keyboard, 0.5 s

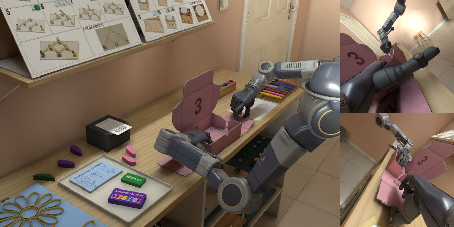R 298 711 1403, -25 96 -12, -66 -26 -71, 31, tips 16 15 107, 16 78 107, 6 44 75, -10 40 66, -22 39 59. L 124 743 1180, 22 90 38, -59 43 -68, 73, tips 123 -24 44, 22 -110 123, 4 -114 125, -13 -111 120, -29 -105 101. Base. Camera 727, 1 44 90, 100 -2 0

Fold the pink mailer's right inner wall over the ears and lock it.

R> a1 r10 s2 x1 thumb 1 0 0 L> x4
